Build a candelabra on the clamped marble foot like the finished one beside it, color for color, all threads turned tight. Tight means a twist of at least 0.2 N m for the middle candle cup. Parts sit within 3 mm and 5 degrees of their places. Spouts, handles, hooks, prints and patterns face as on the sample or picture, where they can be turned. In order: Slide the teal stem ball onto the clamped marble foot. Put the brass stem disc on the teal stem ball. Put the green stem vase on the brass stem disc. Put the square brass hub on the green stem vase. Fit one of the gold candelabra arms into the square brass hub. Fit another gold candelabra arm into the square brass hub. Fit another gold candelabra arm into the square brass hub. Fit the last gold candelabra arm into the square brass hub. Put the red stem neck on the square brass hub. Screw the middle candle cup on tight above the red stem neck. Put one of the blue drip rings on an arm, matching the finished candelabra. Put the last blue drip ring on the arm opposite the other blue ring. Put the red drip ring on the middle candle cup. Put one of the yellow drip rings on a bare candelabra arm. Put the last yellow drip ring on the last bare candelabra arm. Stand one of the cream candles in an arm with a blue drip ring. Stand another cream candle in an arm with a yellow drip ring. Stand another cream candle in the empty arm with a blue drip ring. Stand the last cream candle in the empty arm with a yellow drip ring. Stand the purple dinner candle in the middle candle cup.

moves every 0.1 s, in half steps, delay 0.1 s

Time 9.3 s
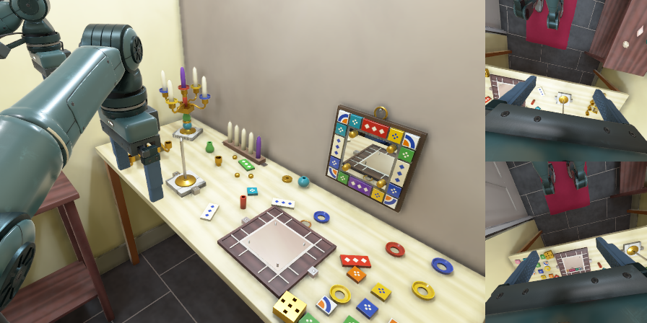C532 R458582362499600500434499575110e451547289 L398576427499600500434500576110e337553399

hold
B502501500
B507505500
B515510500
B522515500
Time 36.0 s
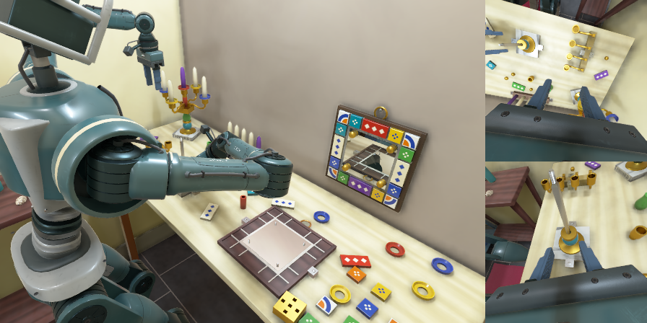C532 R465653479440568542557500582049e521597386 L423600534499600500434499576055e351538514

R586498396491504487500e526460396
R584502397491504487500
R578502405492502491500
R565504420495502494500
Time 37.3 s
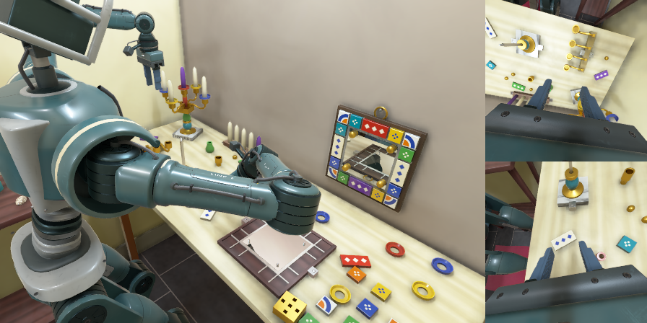C532 R489653449448577538560501580049e524590356 L423600535499600500435499576055e351538514

L480500516503502500500
L471500522506504500500e478504494
L462502530506504500500e471504492
L455502534506504500500e466510493
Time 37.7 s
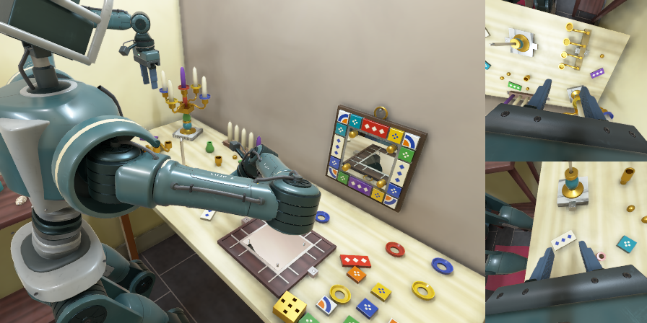C532 R489653449448577538560501580049e524590356 L417600539499600504436497577055e346539513

L448506538507506502500e461516493
L442510537508508503500e458520490
L438514536507510502500e454526491
L436520534507512502500e451534491
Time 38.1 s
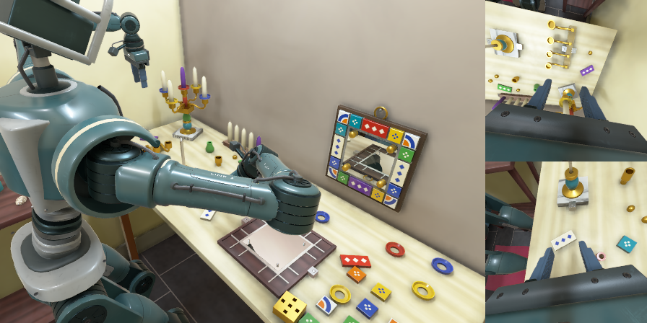C532 R489653449448577538560501580049e524590356 L404602547499600509441492580055e337544511

L435528533506514503500e454538491
L438536530504518504500e456546494
L442542526503522506500e461550496
L450550519503526506500e465558497
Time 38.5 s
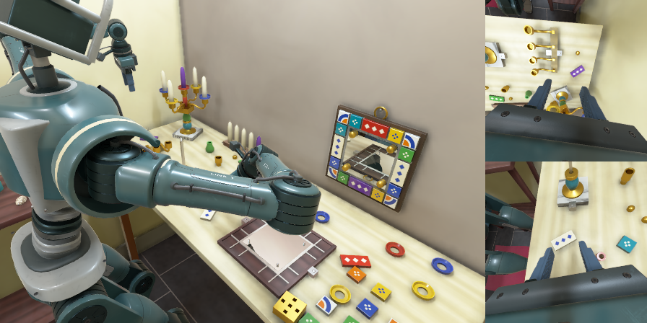C532 R489653449448577538560501580049e524590356 L391609554498599512453489587055e327554510

L463556516503530506500e470564500
L477560510501534504500e480568505
L491562505500538506500e490570510
L508564500501544507500e501574516
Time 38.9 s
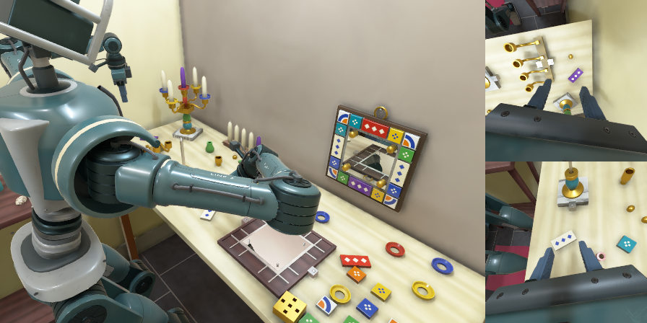C532 R489653449448577538560501580049e524590356 L386622556498599513477487596055e322568510

L526562498503548509500e512570519
L541556497505552509500e522568521
Re501500499 L553550495507556510500e532560525
L567540493510560510500e543552528
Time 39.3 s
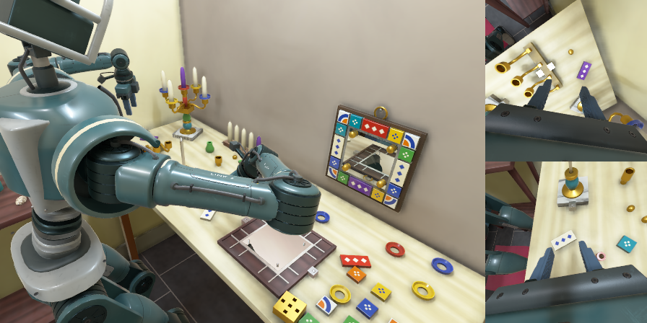C532 R489653449448577538560501580049e524590356 L393635555497599516515484598055e326583515

L581528493514566512500e554546532
L585518492515566513500e558538530
L585508492519562515500e560522529
L587500490522560515500e565508529
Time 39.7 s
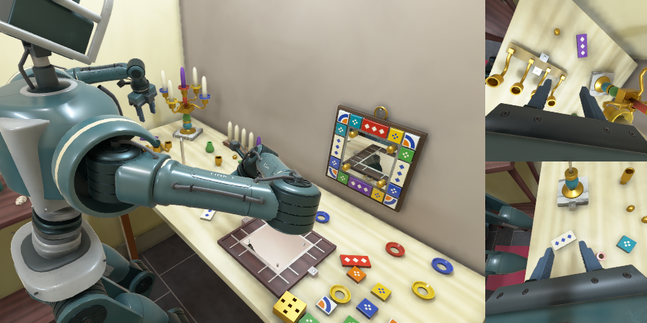C532 R489653449448577538560501580049e524590356 L411639554499596529561478576055e339591522

L582492492525558518500e563500526
L578488490526556519500e561500522
L573484490528550521500e560490521
L567480493529546519500e557480518
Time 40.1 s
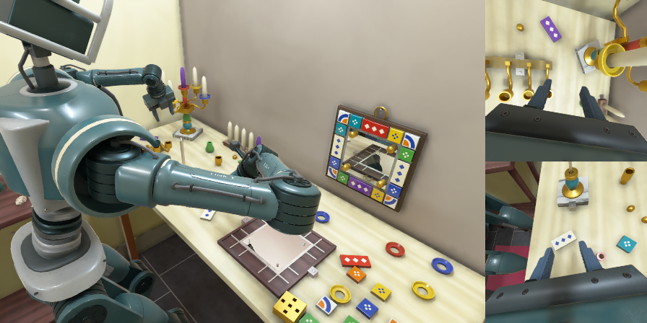C532 R489653449448577538560501580049e524590356 L429637551501588547589478539055e353590527

L560474494529542519500e553480513
L553472495528538518500e545478510
L547472495526534517500e542478507
L541472494526530517500e538478506
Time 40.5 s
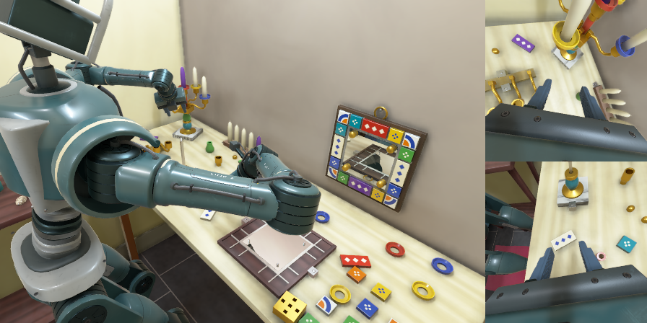C532 R489653449448577538560501580049e524590356 L441631550506577563599487507055e364585529

L534474496522524515500e534476504
L527478497519520512500e527478502
L523480498517516509500e521480502
L517484498512514508500
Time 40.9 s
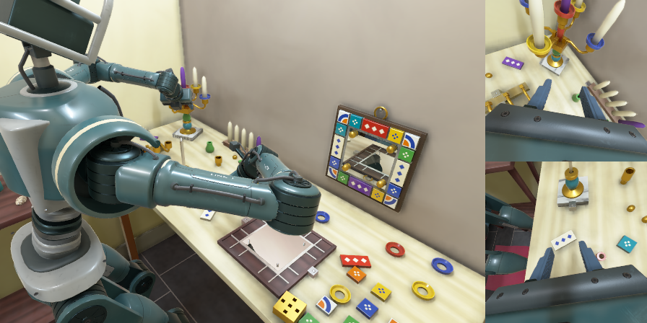C532 R489653449448577538560501580049e524590356 L447626550510567573599497490055e370580530

L513488499508510506500
L506494500506504503500
hold
hold
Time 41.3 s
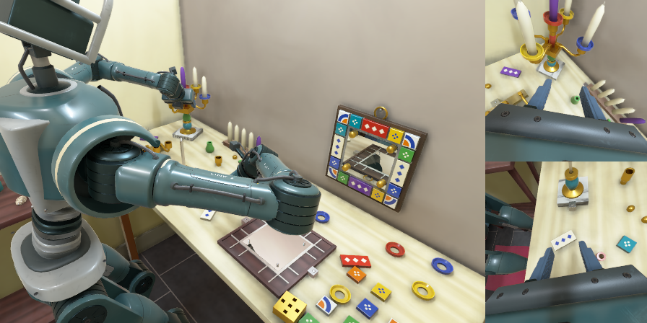C532 R489653449448577538560501580049e524590356 L449624549511564576599500485055e371580530

L510512505500502500500
L522526509500508500500
L540548517500518500500
L556570522500530500500
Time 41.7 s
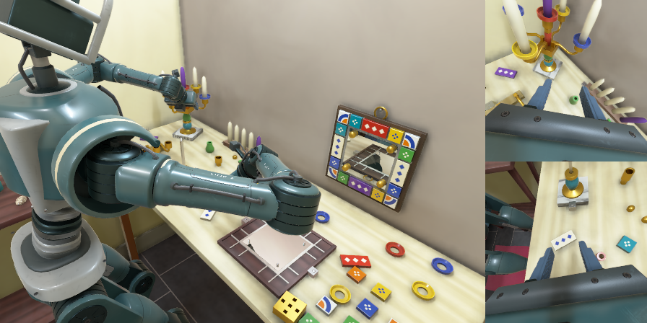C532 R489653449448577538560501580049e524590356 L454630551517564575598500478055e373582530

L564590525499538501500
L564604525499542501500e514530498
L553606519500540500500
L539600513501532499500
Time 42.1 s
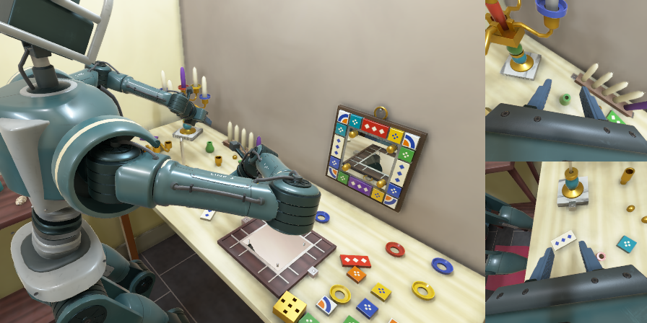C532 R489653449448577538560501580049e524590356 L467651556536565567587501452055e377589529

L521578505501520499500
L507556502500508500500
L503530500
L500516500
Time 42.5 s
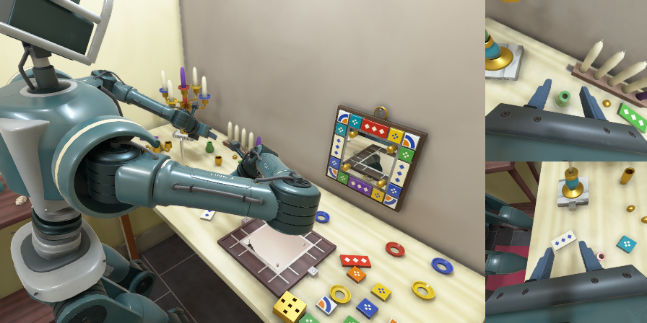C532 R489653449448577538560501580049e524590356 L469664557542565564583501444055e379595528

hold
L500502500
hold
hold
L503512497
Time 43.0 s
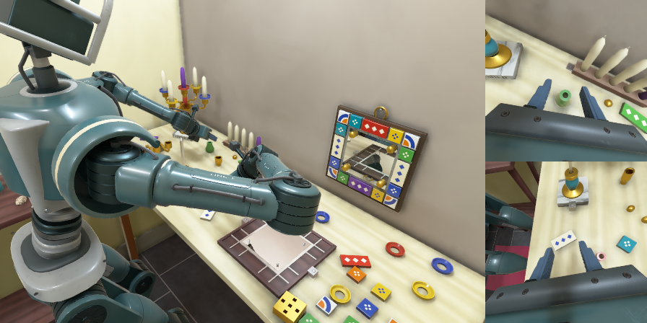C532 R489653449448577538560501580049e524590356 L469665557542565564583501444055e379595528

L504528496
L504548496
L503560497
L500552500
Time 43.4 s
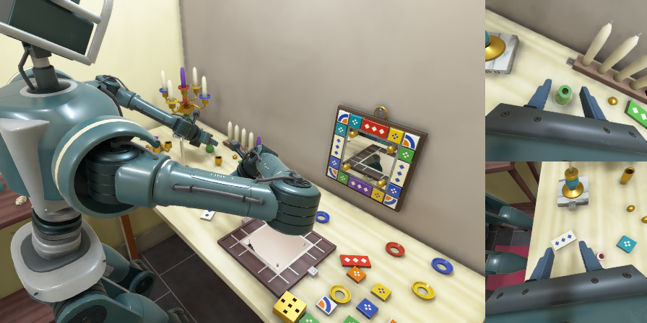C532 R489653449448577538560501580049e524590356 L470674556542565564583501444055e382601527

L500532500499502499500
L497514500
L499504499500500500500
hold
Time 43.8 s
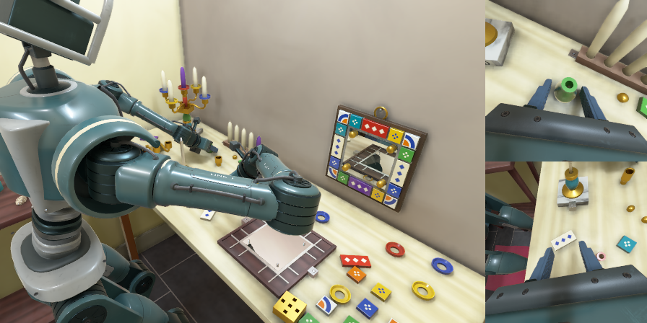C532 R489653449448577538560501580049e524590356 L470679556543565563583500444055e383603526

L500500500500500500479
hold
hold
hold
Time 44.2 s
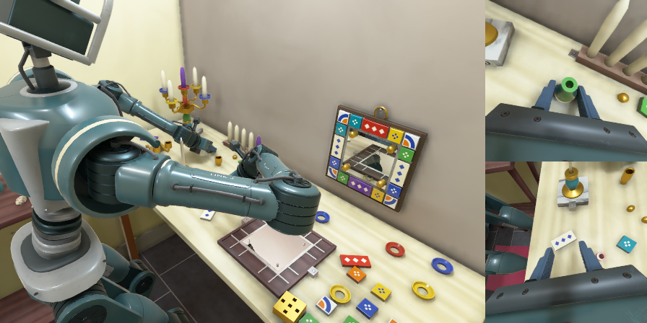C532 R489653449448577538560501580049e524590356 L470679556543565563583500444039e383603526

hold
hold
L500488500
L500472500
L501444501
